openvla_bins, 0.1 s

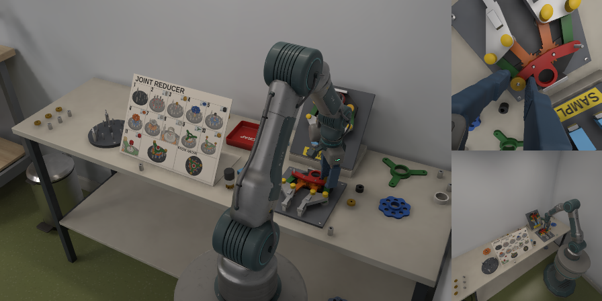R 325 84 1560, 4 75 66, -20 -64 74, 32. Base. Camera 1911, -5 -81 -59

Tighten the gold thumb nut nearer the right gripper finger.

126 129 127 126 92 103 90 128 128 128
